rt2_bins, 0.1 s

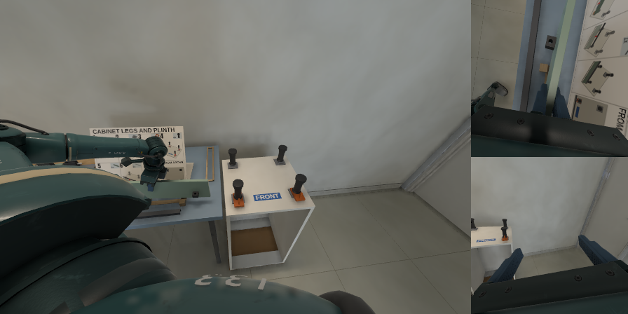R 245 -425 1067, 96 24 -12, 26 -89 38, 110. L 269 565 834, -21 30 -93, 82 57 0, 12. Base. Head 33 39. Camera 101 47 1334, 65 42 -63, 54 -84 0

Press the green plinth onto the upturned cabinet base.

0 128 128 128 128 128 128 0 133 117 137 129 128 104 254 128 128 128 128 128
